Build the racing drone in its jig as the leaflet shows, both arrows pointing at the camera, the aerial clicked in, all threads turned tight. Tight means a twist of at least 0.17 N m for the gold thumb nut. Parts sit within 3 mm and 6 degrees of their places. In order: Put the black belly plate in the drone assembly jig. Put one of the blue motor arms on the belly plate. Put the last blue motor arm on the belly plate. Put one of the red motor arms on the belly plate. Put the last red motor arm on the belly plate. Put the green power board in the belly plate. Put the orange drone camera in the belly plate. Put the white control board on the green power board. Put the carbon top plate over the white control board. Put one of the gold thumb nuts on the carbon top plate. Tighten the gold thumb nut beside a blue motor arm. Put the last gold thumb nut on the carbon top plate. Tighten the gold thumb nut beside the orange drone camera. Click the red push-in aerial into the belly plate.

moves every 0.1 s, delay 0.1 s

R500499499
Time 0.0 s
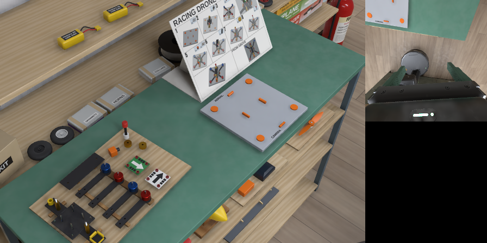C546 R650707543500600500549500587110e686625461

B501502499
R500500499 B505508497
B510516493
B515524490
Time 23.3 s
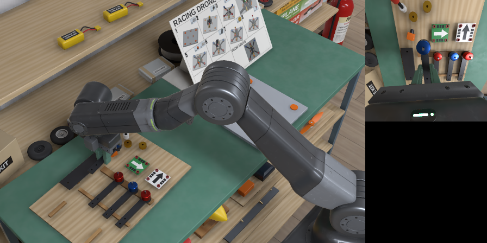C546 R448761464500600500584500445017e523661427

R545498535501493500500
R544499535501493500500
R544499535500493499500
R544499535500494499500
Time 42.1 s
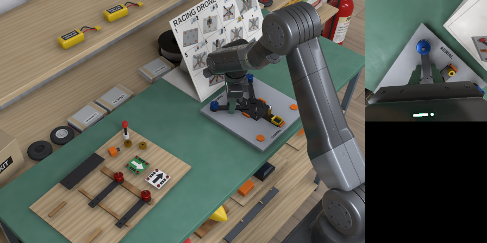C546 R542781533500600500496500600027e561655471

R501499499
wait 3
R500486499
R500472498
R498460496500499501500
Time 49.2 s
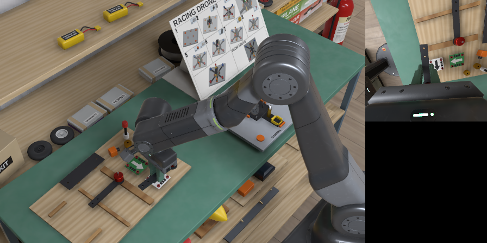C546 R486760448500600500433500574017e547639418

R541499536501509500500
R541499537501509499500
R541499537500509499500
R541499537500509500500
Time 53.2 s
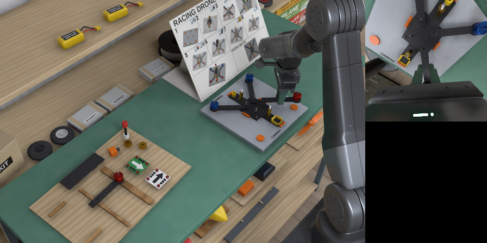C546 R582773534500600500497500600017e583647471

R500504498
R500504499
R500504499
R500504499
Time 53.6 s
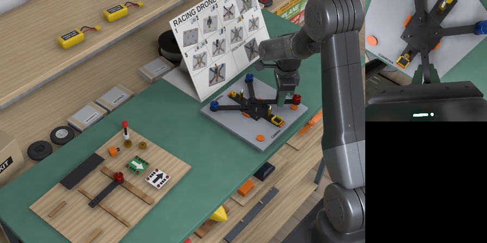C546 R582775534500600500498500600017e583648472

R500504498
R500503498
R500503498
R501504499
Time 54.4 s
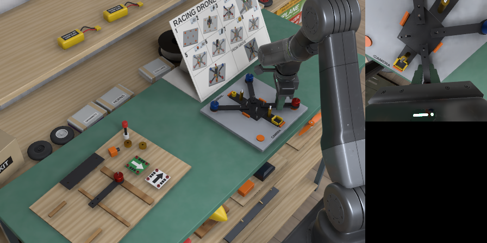C546 R582779534500600500498500600017e582650474

R500502499
R500500499
hold
hold
R500500498500500500510
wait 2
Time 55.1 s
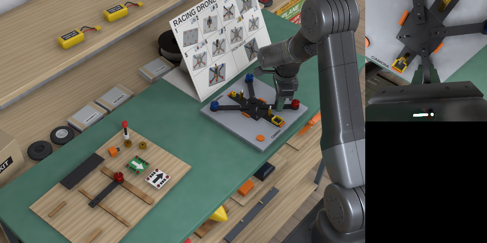C546 R582781534500600500498500600017e582650475

hold
R500499499
hold
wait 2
R500486499
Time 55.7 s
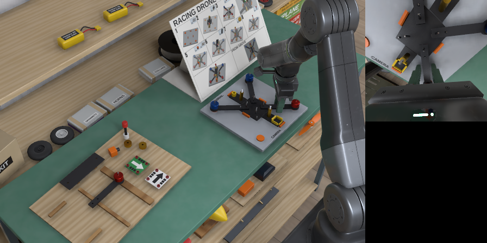C546 R582781534500600500498500600027e582651475

R500472498
R498460496501499500500
R492456493500498500504
R478466485500496500500
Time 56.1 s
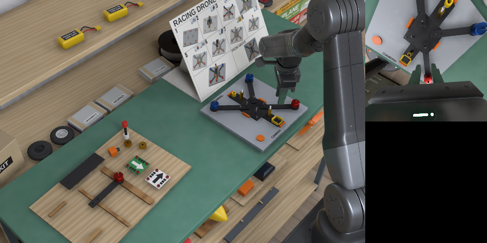C546 R581768533500600500497500600027e584645469

R464480476500494500507
R457491470500492500500
R456496470500491500503
R456498470500491500500
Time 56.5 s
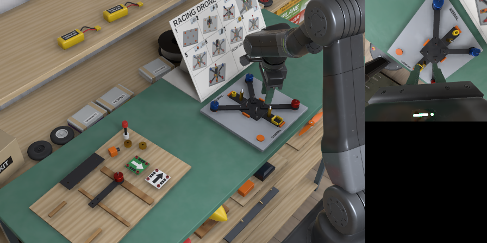C546 R566760523500600500487500599037e580639458

R456499470500492501503
R456499469500492501500
R456499469500492500500
R457500469499492500500
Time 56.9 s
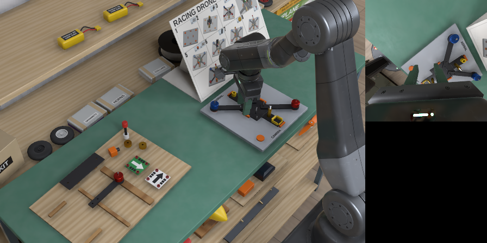C546 R546760511500600501474499597040e572637450

R457500470499491501500
R456499471500491501500
R456499470500492501500
R457499470500492500500
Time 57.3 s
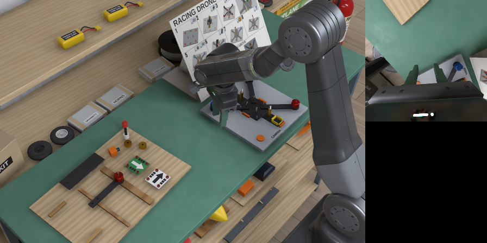C546 R527760498500600501462499593040e564637443

R457500470500491500500
R456500470500491501500
R457499470499492501500
R457499470499492501500
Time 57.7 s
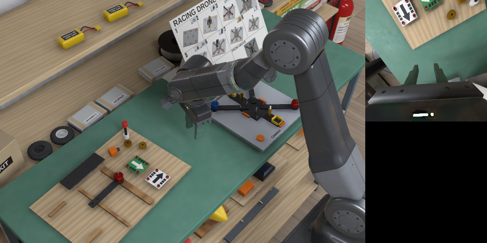C546 R507760486500600501450499587040e555639437

R457499471500492501500
R457499471500492500500
R457499470500491500500
R457500470500491501500
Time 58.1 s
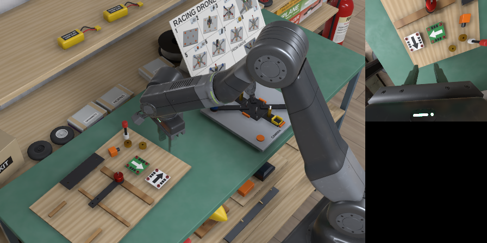C546 R488760473500600500440500580040e546642431

R457500470499492501500
R457499471499492500500
R457499471500492500500
R457501471500492501500
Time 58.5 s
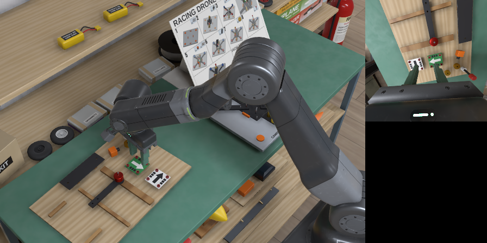C546 R468760461501600500430500572040e536647425

R458503471500492501500
R463506474500492501500
R469510479500494501500
R481515487499496500500
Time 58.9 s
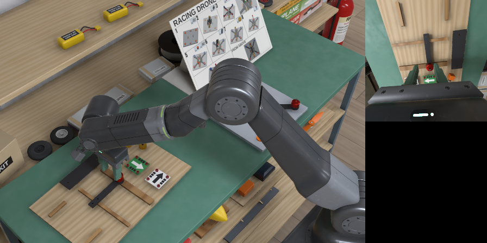C546 R450763449500600501422500563040e526656419

R492518494
R499512499
R501503500500500501500
hold
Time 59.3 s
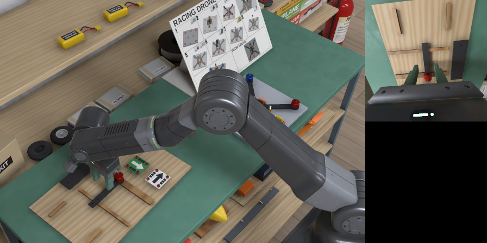C546 R446769446500600500421500561040e521662418

hold
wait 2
R502499501
R503499501
hold
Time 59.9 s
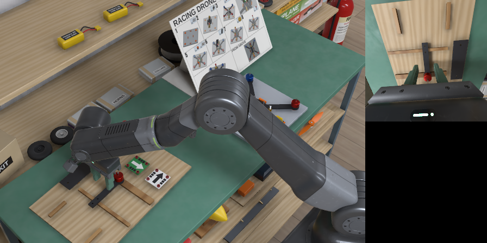C546 R447769447500600500421500561040e521661418

hold
hold
R501508501500500500489
R501516501
R501521501
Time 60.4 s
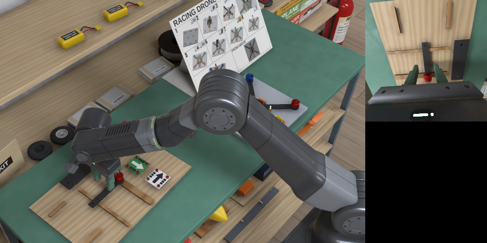C546 R447771447500600500421500561040e520662419

R502520501
R502518500
R501514500
R501508500
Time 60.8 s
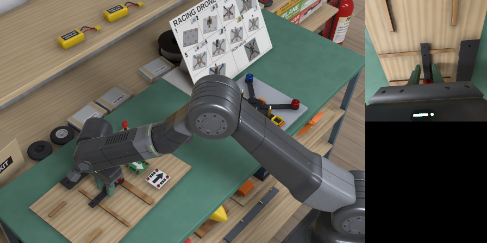C546 R447780447500600500421500561029e517666419

hold
hold
R501499500501500501471
R501499500
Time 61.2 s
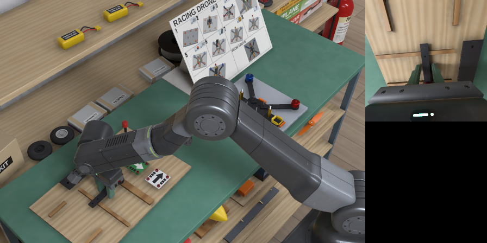C546 R447781447500600500421500561029e516667419

R501499500500500500500
hold
R501499500
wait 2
R501485500
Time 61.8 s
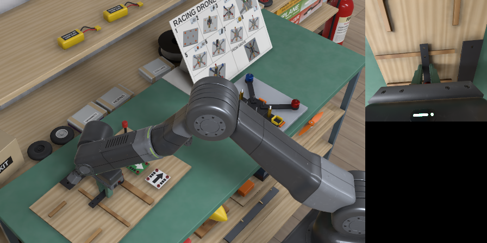C546 R447781447500600500421500561017e516667419

R503471501500502500500
R510459505500509500500
R520456511500517500500
R535464520500525500500
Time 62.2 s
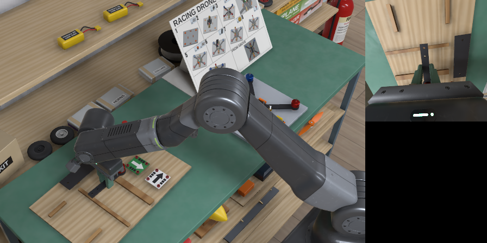C546 R449768449500600500427499568017e521661419

R547478527500529500500
R553490530500531500500
R554496531500532500500
R554498531500531500500
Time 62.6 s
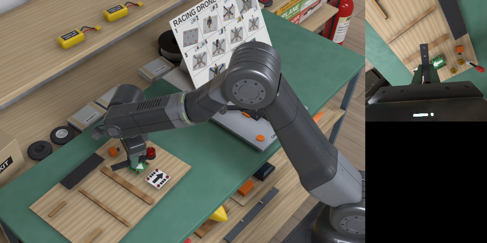C546 R469760460499600500463499593017e535649423

R554499531500531499500
R555499531500531499500
R555499531500531500500
R554499531500531500500
